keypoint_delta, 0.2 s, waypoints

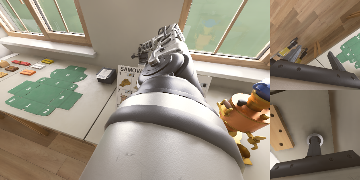R 59 481 662, 0 100 0, 28 0 96, 0. L -474 219 26, 0 100 0, -34 0 94, 90. Base. Head -72 45. Camera 524, 0 71 71, 100 0 0

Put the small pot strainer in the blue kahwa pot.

R500514500 L500500500 B500500500
